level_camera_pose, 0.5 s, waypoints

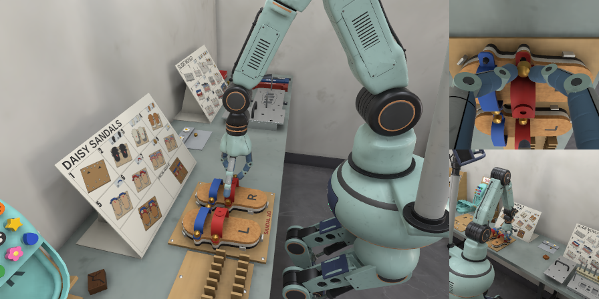R 25 522 663, -2 100 -6, 72 -3 -69, 79, tips 0 -17 148, 12 8 146, -96 56 128. Base. Camera 587, -1 54 84, 100 1 0
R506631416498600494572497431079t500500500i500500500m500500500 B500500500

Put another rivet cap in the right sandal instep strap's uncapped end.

R506634415497600492572497431064t500503499i496495497m499501499
